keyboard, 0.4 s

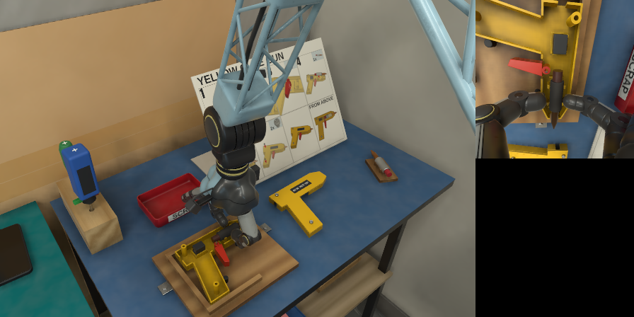R -22 625 572, -5 100 6, -61 -8 79, 23, tips 0 -24 157, 30 125 157, 0 22 160, -30 119 162. Camera 1407, 0 60 80, 100 1 0

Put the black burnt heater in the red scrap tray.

> x7 thumb 0 4 0 middle 0 -4 0 ring 0 4 -4
